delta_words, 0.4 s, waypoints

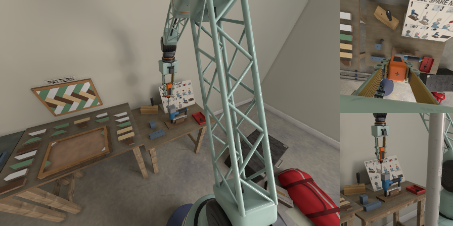R -11 485 829, 0 100 1, 90 0 45, 41. Base. Head -18 41. Camera 868, 0 66 75, 100 0 0

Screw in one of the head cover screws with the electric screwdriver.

R down 9 tipaway 0 close 9 B500500500 E500500
